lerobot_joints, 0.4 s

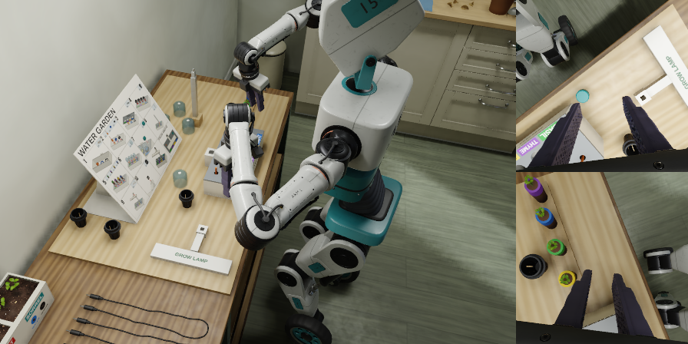R joints 113 15 -112 91 -69 92 -7, 441 -116 145, -7 -29 -95, -97 25 0, 30. L joints 90 81 -67 134 -73 107 41, 290 321 190, -1 1 -100, 25 97 0, 60. Torso joints 326. Base. Camera -119 1104 1148, 28 -64 -71, -89 -45 6
{"right_j1.pos": 113.1, "right_j2.pos": 15.1, "right_j3.pos": -112.5, "right_j4.pos": 90.5, "right_j5.pos": -69.4, "right_j6.pos": 92.2, "right_j7.pos": -7.2, "right_grip.pos": 24, "left_j1.pos": 90.0, "left_j2.pos": 81.3, "left_j3.pos": -66.7, "left_j4.pos": 134.4, "left_j5.pos": -72.7, "left_j6.pos": 107.1, "left_j7.pos": 41.2, "left_grip.pos": 47, "t1.pos": 325.9, "forward.pos": 0.0, "left.pos": 0.0, "turn_left.pos": 0.0}

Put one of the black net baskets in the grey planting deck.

{"right_j1.pos": 112.9, "right_j2.pos": 14.7, "right_j3.pos": -112.4, "right_j4.pos": 90.1, "right_j5.pos": -69.4, "right_j6.pos": 92.3, "right_j7.pos": -7.2, "right_grip.pos": 24, "left_j1.pos": 90.0, "left_j2.pos": 81.7, "left_j3.pos": -66.6, "left_j4.pos": 134.6, "left_j5.pos": -72.7, "left_j6.pos": 107.0, "left_j7.pos": 41.1, "left_grip.pos": 47, "t1.pos": 325.9, "forward.pos": 0.0, "left.pos": 0.0, "turn_left.pos": -1.2}
